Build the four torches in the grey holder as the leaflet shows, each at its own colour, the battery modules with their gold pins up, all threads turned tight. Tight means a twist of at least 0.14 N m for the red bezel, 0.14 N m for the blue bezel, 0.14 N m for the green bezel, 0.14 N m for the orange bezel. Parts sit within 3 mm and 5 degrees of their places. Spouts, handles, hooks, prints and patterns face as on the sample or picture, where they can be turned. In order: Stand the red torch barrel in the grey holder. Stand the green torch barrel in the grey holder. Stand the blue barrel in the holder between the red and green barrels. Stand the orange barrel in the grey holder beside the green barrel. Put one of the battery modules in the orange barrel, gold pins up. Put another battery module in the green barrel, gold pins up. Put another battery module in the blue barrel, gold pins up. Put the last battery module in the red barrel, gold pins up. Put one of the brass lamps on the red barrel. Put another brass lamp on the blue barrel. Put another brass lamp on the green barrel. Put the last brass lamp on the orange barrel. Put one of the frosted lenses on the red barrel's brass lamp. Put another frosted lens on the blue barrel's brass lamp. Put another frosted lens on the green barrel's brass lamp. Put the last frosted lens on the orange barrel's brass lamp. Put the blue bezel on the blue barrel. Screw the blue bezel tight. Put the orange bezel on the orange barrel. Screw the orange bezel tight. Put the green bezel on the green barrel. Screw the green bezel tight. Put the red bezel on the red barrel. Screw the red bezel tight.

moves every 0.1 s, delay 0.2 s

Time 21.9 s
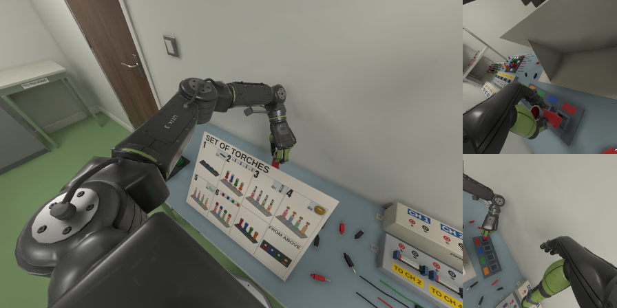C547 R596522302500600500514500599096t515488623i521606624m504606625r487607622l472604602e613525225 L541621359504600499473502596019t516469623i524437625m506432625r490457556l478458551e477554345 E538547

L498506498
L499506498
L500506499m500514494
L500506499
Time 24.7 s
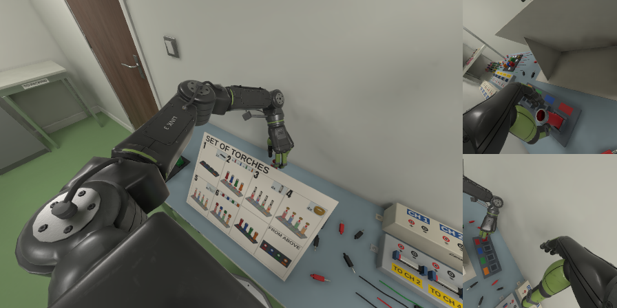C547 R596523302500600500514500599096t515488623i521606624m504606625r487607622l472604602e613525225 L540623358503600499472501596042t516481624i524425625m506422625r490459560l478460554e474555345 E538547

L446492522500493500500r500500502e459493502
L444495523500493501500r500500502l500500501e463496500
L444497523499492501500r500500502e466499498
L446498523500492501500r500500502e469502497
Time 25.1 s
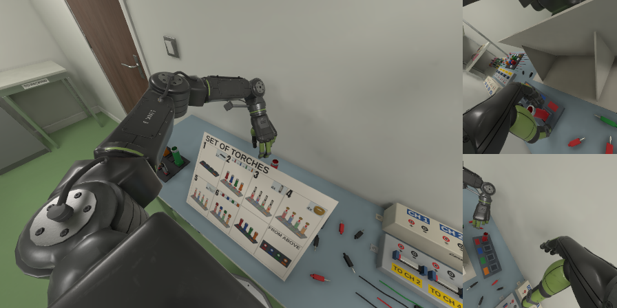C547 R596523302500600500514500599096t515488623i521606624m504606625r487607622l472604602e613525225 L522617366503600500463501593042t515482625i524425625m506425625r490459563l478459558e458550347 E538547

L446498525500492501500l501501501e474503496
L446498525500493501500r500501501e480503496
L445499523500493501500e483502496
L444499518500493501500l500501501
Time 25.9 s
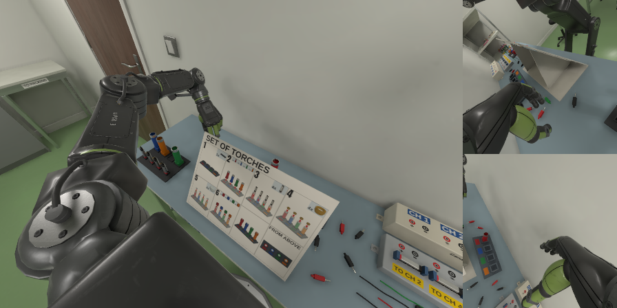C547 R596522302500600500514500599096t515488623i521606624m504606625r487607622l472604602e613525225 L473617386501600500444501583042t515482625i524425625m506425625r490460566l478461560e433552343 E538547

Re500501501 L446505482500503501500e469499483
L453505485500503501500
L468507489
L481508493500501501500
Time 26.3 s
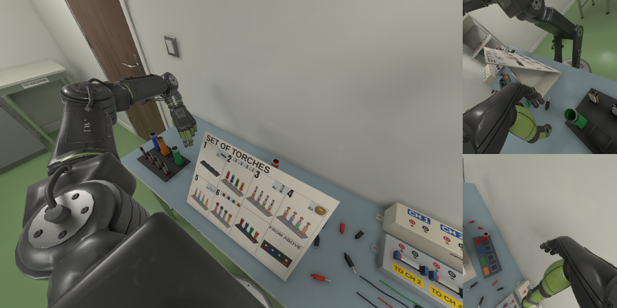C547 R596522302500600500514500599096t515488623i521606624m504606625r487607622l472604602e614525225 L448619380501600500446500584042t515482625i524425625m506425625r490460566l478461560e417552335 E538547

L493505497
L498501498
hold
hold
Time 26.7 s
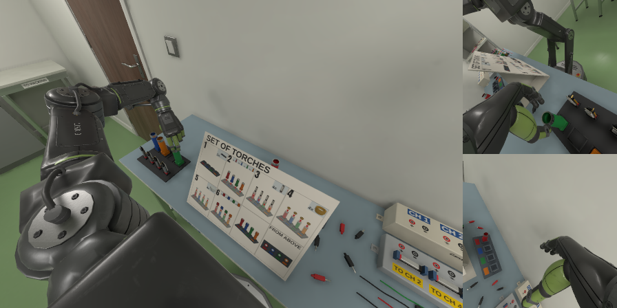C547 R596522302500600500514500599096t515488623i521606624m504606625r487607622l472604602e614525226 L438623378500600500448500586042t515482625i524425625m506425625r490460566l478461560e412553332 E538547

hold
hold
L501498498
L502498498
hold
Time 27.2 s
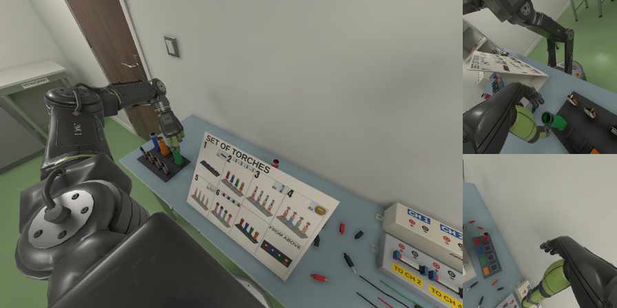C547 R596522302500600500514500599096t515488623i521606624m504606625r487607622l472604602e614525226 L438623378500600500448500586042t515482625i524425625m506425625r490460566l478461560e412553332 E538547

hold
L499509500
L499520502
L499521501
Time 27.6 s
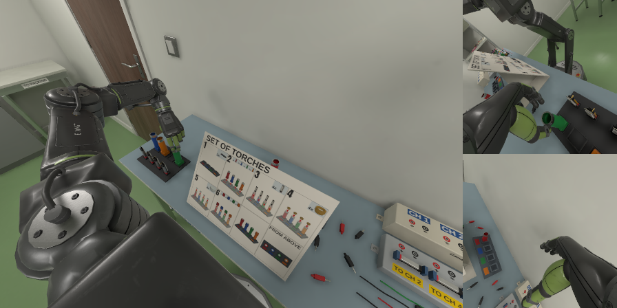C547 R596522302500600500514500599096t515488623i521606624m504606625r487607622l472604602e614525226 L439623377500600500448500586042t515482625i524425625m506425625r490460566l478461560e412553332 E538547

L500517499
L500509498
hold
hold
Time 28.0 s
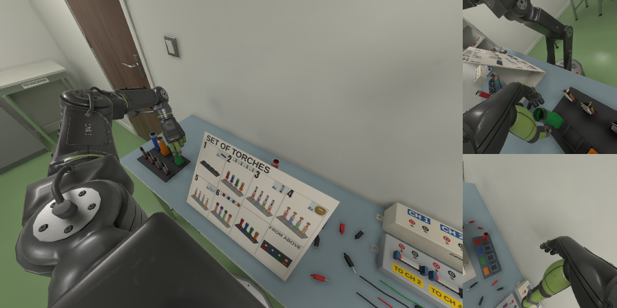C547 R596523302500600500514500599096t515488623i521606624m504606625r487607622l472604602e614525225 L438632378500600500448500585042t515482625i524425625m506425625r490460566l478461560e416556334 E538547

hold
Lt500494500i500505500m500505500
Lt500488500i500511500m500511500
Lt500498499i500503500m500502500
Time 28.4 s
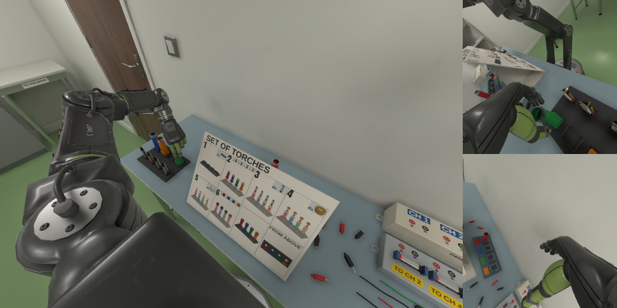C547 R596522302500600500514500599096t515488623i521606624m504606625r487607622l472604602e614525226 L438632378500600500448500585042t515482625i524425625m506425625r490460566l478461560e416556335 E538547

Lt500488497i500505499m500505498r500500499l501499499
Lt502474492i499512497m500512496r500500497l501499497
Lt504462484i498519494m499519493
Lt504464483i497518494m499520492r500500497l501500497
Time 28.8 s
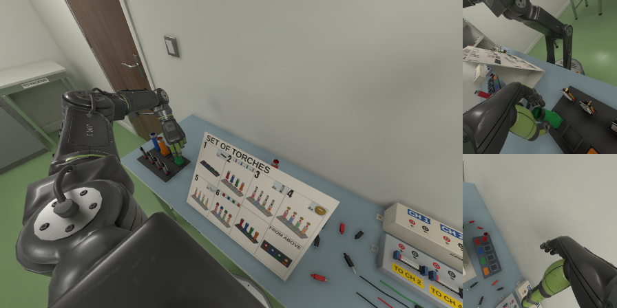C547 R596522302500600500514500599096t515488623i521606624m504606625r487607622l472604602e614525225 L438632378500600500448500585027t515473624i524432625m506431625r490460566l479461559e416556335 E538547

Lt503467485r500500497
Lt502476490i498512496m501517493r500500497l500500498
L500498499t501480493i499510497m501514495r500500497l500500498
L500494499t500482494i499509498m501513496r500500497l500500498
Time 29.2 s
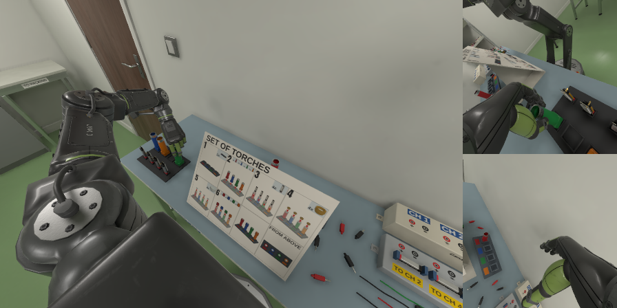C547 R596522302500600500514500599096t515488623i521606624m504606625r487607622l472604602e614525226 L438632378500600500448500586019t516468623i523435625m505432625r490460562l479461556e416556335 E538547

L501489498t500483495i498508498m500512496r500499497l500499498
L501484498t500484495i498507498m500511496l500499498
L500482498t500485495i499505498m500510496
L500487498t501484495r499499499l500499499
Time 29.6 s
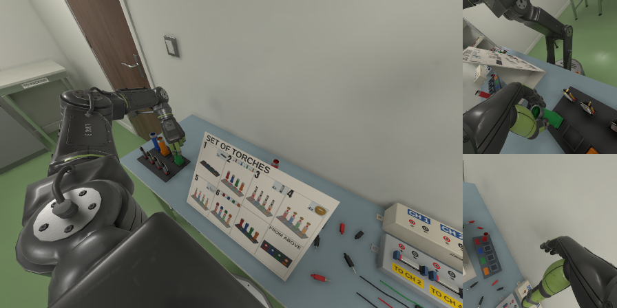C547 R596523302500600500514500599096t515488623i521606624m504606625r487607622l472604602e614525225 L438630378500600500448500586021t516470624i524436625m506432625r490460558l479460553e415556334 E538547

Lt501482494i499507498m500511496l500499499
Lt501479493i498509498m499513495r500499499
Lt501478492m499514495r500498499
L502498499
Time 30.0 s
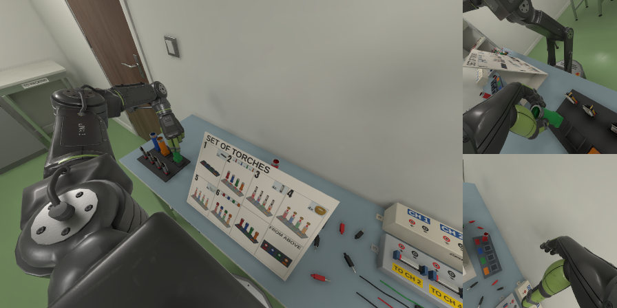C547 R596522302500600500514500599096t515488623i521606624m504606625r487607622l472604602e614525226 L438626378500600500448500586021t516470624i524435624m506432625r490459557l478459551e414554333 E538547

L510493502500499500500t501479493
L521489506500497500500
Re499499501 L537487510501495499500t501481493i499507497m501512495e519494512
L550487512501494499500t500482494i499507498
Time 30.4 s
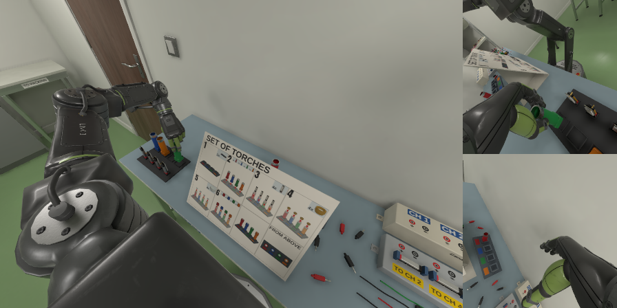C547 R596522302500600500514500599096t515488623i521606624m504606625r487607622l472604602e614525225 L440625379500600500448500585020t516469624i524436625m505433625r490457556l478458551e415554334 E538547

L558487511501495499500i499506498
L561488507500496499500i499507498
L561489498
L561490488501500499500e522493508
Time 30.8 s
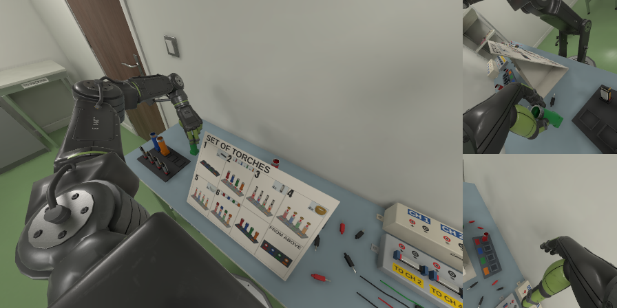C547 R596522302500600500514500599096t515488623i521606624m504606625r487607622l472604602e614525225 L460620384501600501441500581021t516470624i524436625m506432625r490457556l478458551e424552339 E538547

L558492477501503499500e518493507
L555493470501506499500e516494505
L553495465501507499500e517495505
L551497462500507499500e519497505
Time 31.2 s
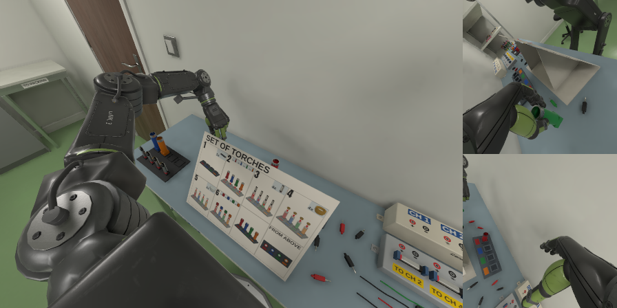C547 R596522302500600500514500599096t515488623i521606624m504606625r487607622l472604602e613525225 L487616380501600501441500581021t516470624i524436625m506432625r490457556l478458551e433550343 E538547

L550499460500507499500e522497505
L549498459500507499500e525497505
L550499459500506499500e530499505
L551501460500505499500e535499504
